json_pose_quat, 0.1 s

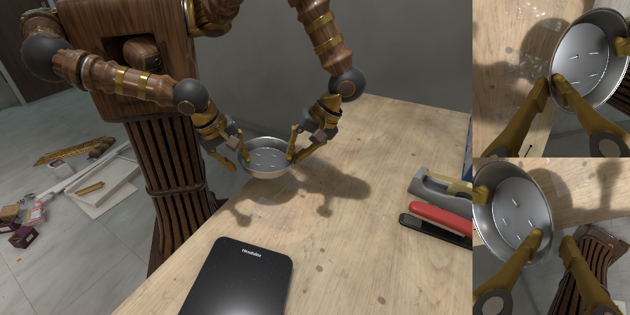R 416 252 98, -8 42 -91, 16 -89 -42, 26. L 420 393 95, -10 -44 -89, -16 -88 45, 3. Camera 916 208 499, -79 6 -61, 12 99 -6
{"right": {"position": [0.416, 0.252, 0.098], "rotation": [0.215, -0.973, -0.086, 0.020], "gripper": 0.026}, "left": {"position": [0.420, 0.393, 0.095], "rotation": [0.228, 0.969, -0.091, -0.029], "gripper": 0.003}}

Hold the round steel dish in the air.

{"right": {"position": [0.416, 0.252, 0.096], "rotation": [0.215, -0.973, -0.086, 0.019]}, "left": {"position": [0.420, 0.392, 0.095], "rotation": [0.229, 0.969, -0.091, -0.029], "gripper": 0.000}}
